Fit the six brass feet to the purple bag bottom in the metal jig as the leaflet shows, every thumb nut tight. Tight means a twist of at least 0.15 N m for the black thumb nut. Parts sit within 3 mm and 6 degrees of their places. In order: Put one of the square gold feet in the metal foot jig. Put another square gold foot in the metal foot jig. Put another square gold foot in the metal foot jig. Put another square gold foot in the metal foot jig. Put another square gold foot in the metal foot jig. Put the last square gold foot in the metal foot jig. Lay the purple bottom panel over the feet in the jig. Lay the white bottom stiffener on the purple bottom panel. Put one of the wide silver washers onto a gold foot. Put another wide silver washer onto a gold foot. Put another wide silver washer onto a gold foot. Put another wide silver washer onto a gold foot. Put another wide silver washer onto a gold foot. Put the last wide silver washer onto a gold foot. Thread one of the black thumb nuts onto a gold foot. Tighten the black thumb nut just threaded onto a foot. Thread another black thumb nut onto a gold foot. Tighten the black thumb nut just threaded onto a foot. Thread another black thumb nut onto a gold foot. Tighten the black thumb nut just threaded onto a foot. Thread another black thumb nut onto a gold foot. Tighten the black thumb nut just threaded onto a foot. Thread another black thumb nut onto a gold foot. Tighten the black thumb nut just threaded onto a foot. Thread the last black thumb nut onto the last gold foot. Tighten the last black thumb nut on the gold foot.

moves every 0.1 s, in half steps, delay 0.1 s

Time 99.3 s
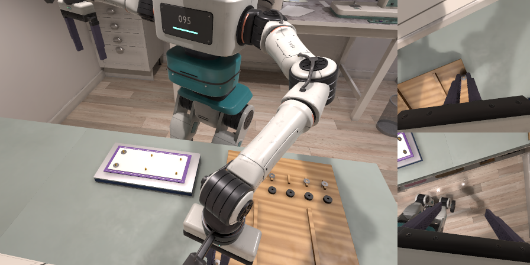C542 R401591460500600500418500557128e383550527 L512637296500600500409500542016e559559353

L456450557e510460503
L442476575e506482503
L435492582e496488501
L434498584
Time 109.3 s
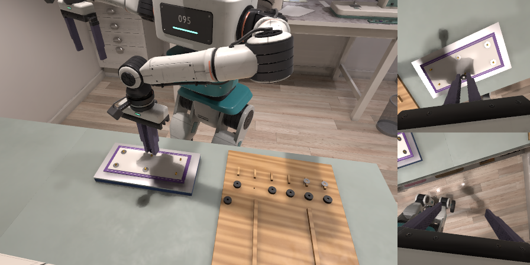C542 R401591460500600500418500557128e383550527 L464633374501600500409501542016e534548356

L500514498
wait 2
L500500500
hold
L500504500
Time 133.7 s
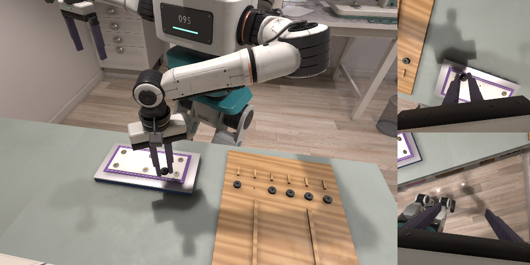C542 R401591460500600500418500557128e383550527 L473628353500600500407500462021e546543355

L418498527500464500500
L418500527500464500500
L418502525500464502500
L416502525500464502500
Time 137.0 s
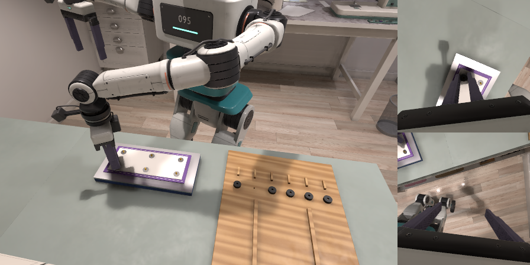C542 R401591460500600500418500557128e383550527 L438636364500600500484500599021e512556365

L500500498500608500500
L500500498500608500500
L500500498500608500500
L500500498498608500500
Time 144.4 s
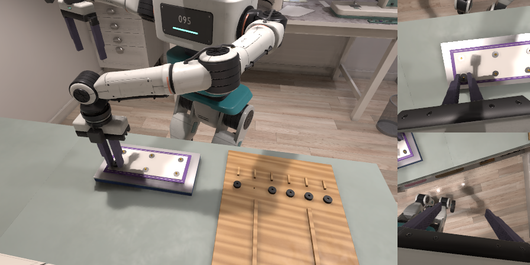C542 R401591460500600500418500557128e383551527 L438636364500600500594500467021e513559365

L500500498500608500500
L500500498500608500500
L500500500498602502510
L498500500498564502508
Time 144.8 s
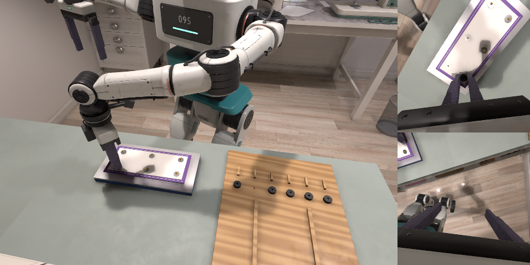C542 R401591460500600500418500557128e383551527 L438636364500600501539500408021e513560365

hold
hold
hold
hold
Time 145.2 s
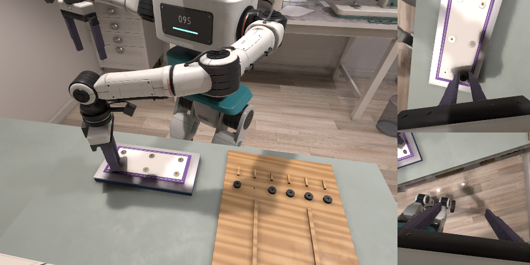C542 R401591460500600500418500557128e383551527 L438636364500600500522500402029e513560365

L500500500500492500500
L500500500500454500500e498492502
L500500500500412500500
L500500500500396500500
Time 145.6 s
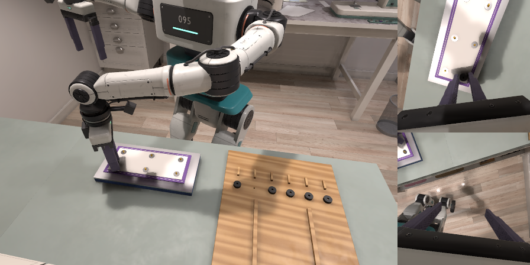C542 R401591460500600500418500557128e383550527 L438636364500600500545500411029e513559365

L500500500500392500500
L500500500500392500500
L500500502500392500500
L500500502502392500500
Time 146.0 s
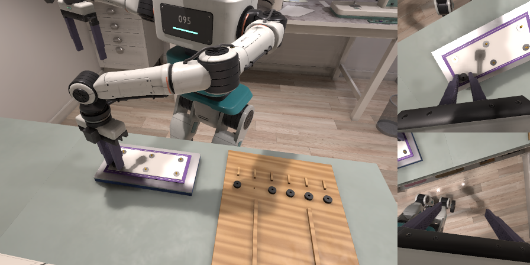C542 R401591460500600500418500557128e383550527 L438636364500600499593500463029e513558365

L500500500502392500500
L500500498500390500500
L500500500498390500500e498488502
L500500500500392500500
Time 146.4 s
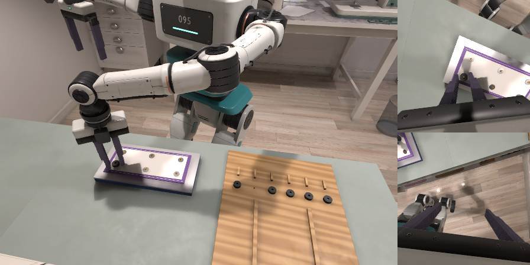C542 R401591460500600500418500557128e383550527 L438636364500600500584500554029e512557365

L500500500500392500500
L500500500500392500500
L500500500500392500500
L500500500500392500500
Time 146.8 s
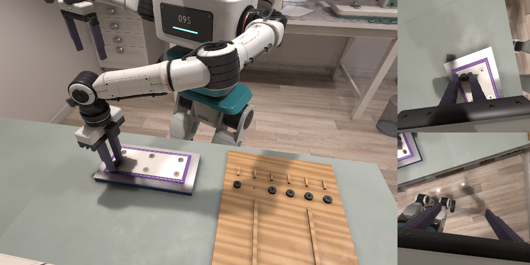C542 R401591460500600500418500557128e383550527 L438636364500600500517500599029e512556365

L500500500500392500500
L500500500500392500500
L500500500500392500500
L502500500498390500500
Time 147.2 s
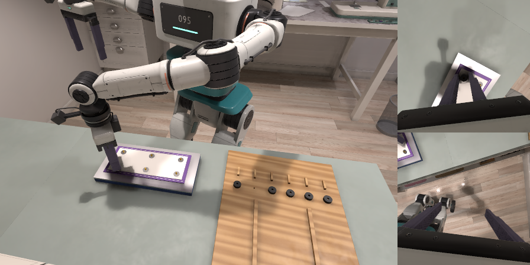C542 R401591460500600500418500557128e383550527 L438636364500600500438500579029e512555365

L502500500498390500500e498488502
L500500500500392500500
L498500500500392500500
L500500500500392500500
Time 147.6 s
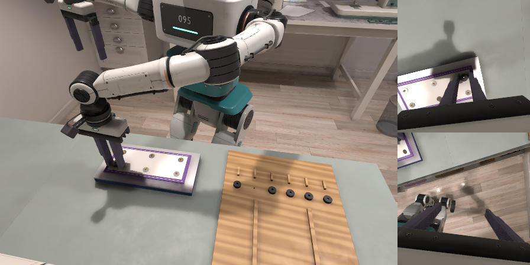C542 R401591460500600500418500557128e383550527 L438636364500600500400500506029e512553366

L500500500500392500500
L500500500500392500500
L500500500500400500471e497486504
L500498500500438500500
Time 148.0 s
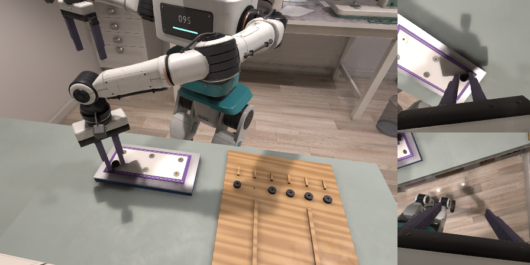C542 R401591460500600500418500557128e383550527 L438636364500600500421500438029e511552366

L500500500500478500500
hold
L500500500
hold
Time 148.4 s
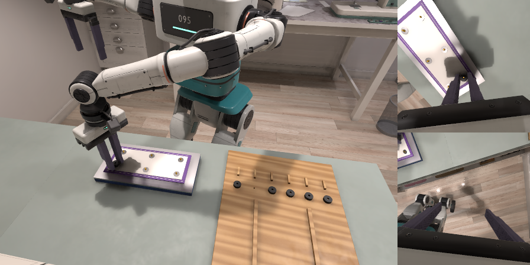C542 R401591460500600500418500557128e383550527 L438636364500600500442500419021e511550366

hold
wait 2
L500500500500546500500
L500500500500592500500
L500500500500608500500
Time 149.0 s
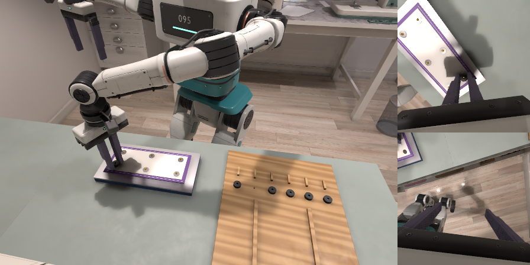C542 R401591460500600500418500557128e383550527 L438636364500600500424500435021e511551366

L500500498500608500500
L500500498500608500500
L500500498500608500500
L500500500500608500500
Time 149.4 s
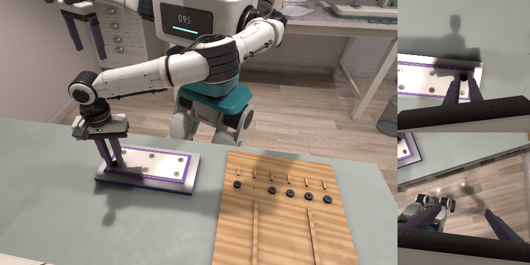C542 R401591460500600500418500557128e383550527 L438636364500600500401500513021e512554366

L500500500500610500500
L500500498500610502500
L500500498500608502500
L500500498500608500500
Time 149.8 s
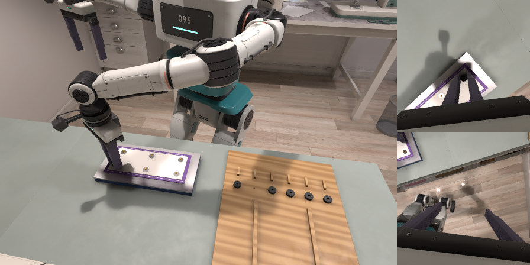C542 R401591460500600500418500557128e383550527 L438636364500600500444500583021e512555365

L500500498498608500500
L500500498498608500500
L500500498500610500500
L500500498500610500500
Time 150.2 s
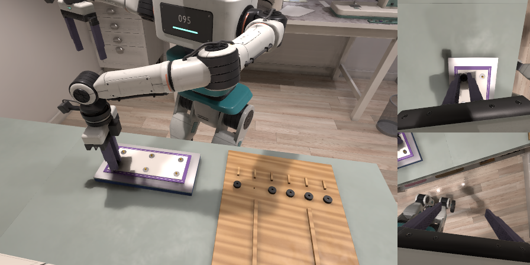C542 R401591460500600500418500557128e383550527 L438636364500600500523500597021e513557365

L500500498500608500500
L500500498498608500500
L500500498498608500500
L500500498500608500500
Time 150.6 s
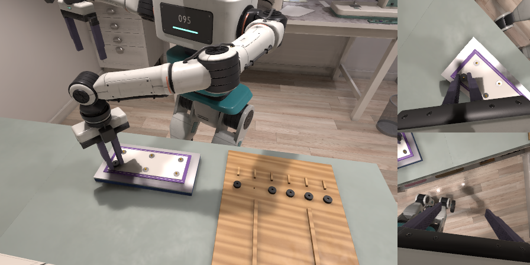C542 R401591460500600500418500557128e383550527 L438636364500600500588500548021e513558365

L500500498500608500500e502498500
L500500498498610500500
L500500498498610500500
L500500498500608500500
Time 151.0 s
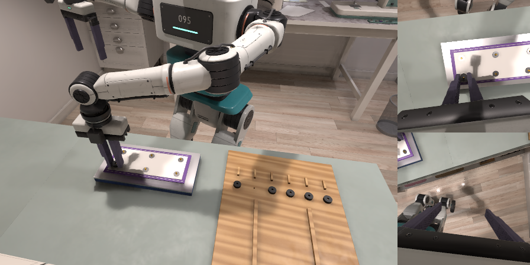C542 R401591460500600500418500557128e383550527 L438636364500600500597500477021e513558365

L500500498500608500500
L500500498498608500500
L500500498498602500510
L498500498500562500508
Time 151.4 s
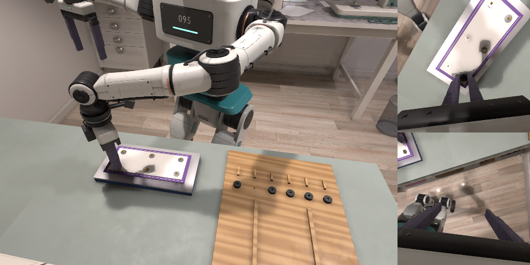C542 R401591460500600500418500557128e383550527 L438636364500600500539500408021e513559365

L498500500500520500500
L500500500
L500500500
hold
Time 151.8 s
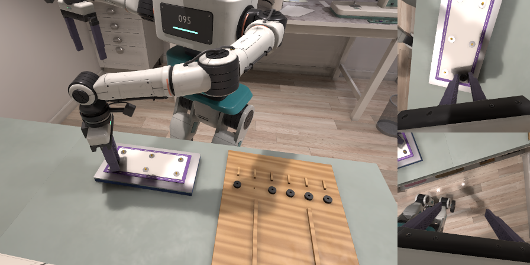C542 R401591459500600500418500557128e383550527 L438636364500600500522500402029e513560365

L500500502500492500500
L500500502500454500500
L500500500500414500500
L500500500500396500500
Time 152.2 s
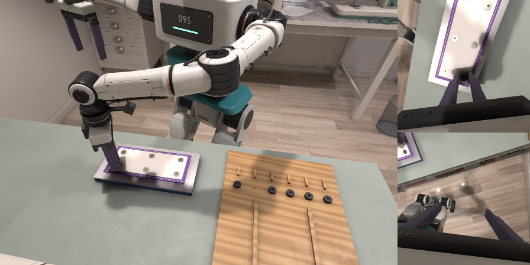C542 R401591460500600500418500557128e383550527 L438636364500600500545500411029e513559365

L500500500500392500500
L500500500500390500500e498488502
L500500500500390500500
L500500500500392500500
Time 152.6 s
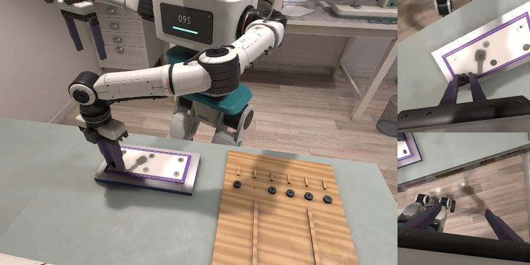C542 R401591460500600500418500557128e383550527 L438636364500600500593500464029e513558365

L500500500500392500500
L500500500500392500500
L500500502500392500500
L500500500500392500500
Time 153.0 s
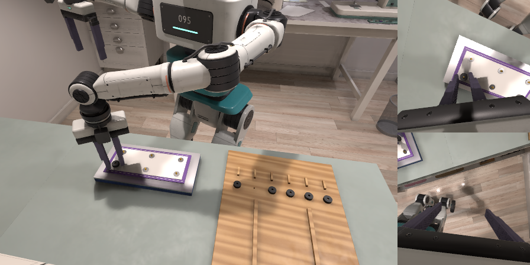C542 R401591460500600500418500557128e383550527 L438636364500600500590500545029e512557365

L500500500500392500500
L500500500500390500500
L500500500500390500500
L500500500500392500500
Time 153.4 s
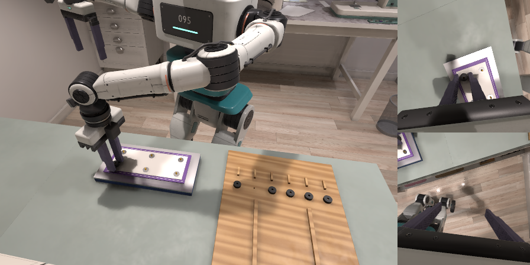C542 R401591460500600500418500557128e383550527 L438636364500600500516500599029e512556365

L500500500500392500500
L500500500498392500500
L500500500498392500500e500488502
L500500500500392500500
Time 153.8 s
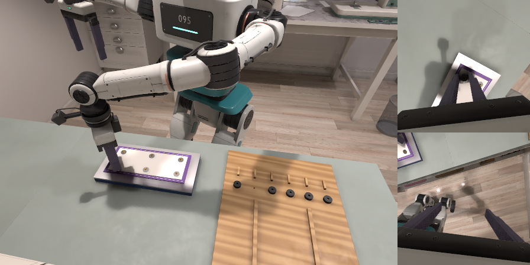C542 R401591460500600500418500557128e383550527 L438636364500600500446500584029e512556365

L500500500500392500500
L500498500500392500500
L500500500500392500500
L500500500500392500500
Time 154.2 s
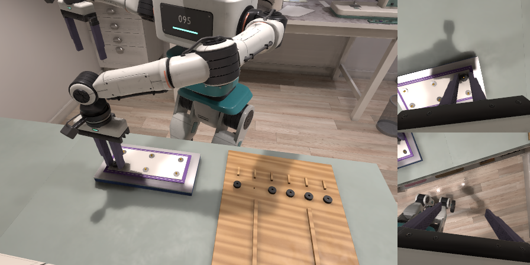C542 R401591460500600500418500557128e383550527 L438636364500600500401500517029e512554366

L500500500500390500500
L500500500500390500500
L500500500500400500471e496488503
L500500500500438500500
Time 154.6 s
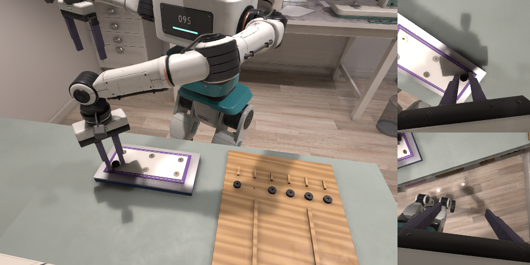C542 R401591460500600500418500557128e383550527 L438636364500600500422500438029e512552366

hold
hold
L500500500500500500500
hold
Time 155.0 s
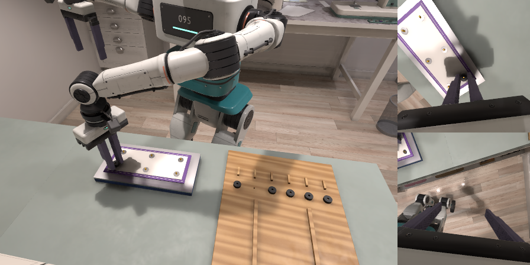C542 R401591460500600500418500557128e383550527 L438636364500600500442500419020e511551366

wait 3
L500500500500546500500
L500500500500592500500
L500500498500608500500
L500500498500608500500
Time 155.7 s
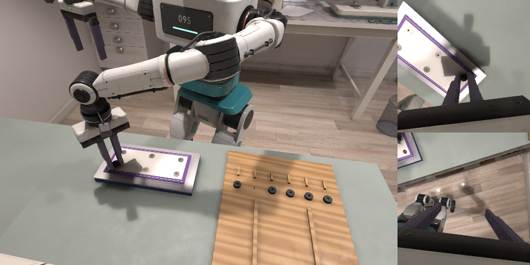C542 R401591460500600500418500557128e383550527 L438636364500600500412500452020e512553366

L500500498500608500500
L500500498500608500500
L500500500500608500500
L500500500500610500500
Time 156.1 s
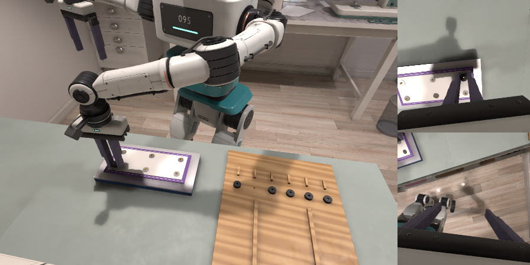C542 R401591460500600500418500557128e383550527 L438636364500600500406500533020e512555366

L500500500500610500500
L500500498500608502500
L500500498500608502500
L500500498500608500500
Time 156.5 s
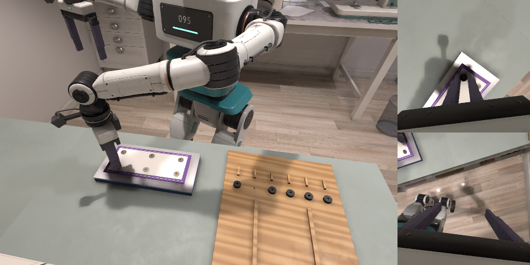C542 R401591460500600500418500557128e383550527 L438636364500600500462499592020e513556365

L500500498498608500500
L500500498498610500500e502500500
L500500498500610500500
L500500498500608500500
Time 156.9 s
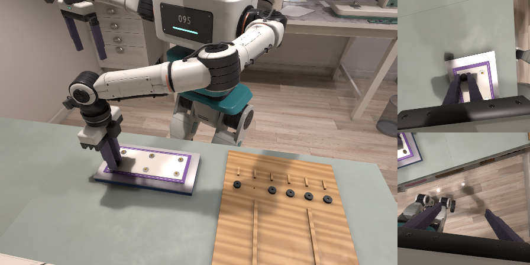C542 R401591460500600500418500557128e383551527 L438636364500600500543500590020e513557365

L500500498498608500500
L500500498498608500500
L500500498500608500500
L500500498500608500500
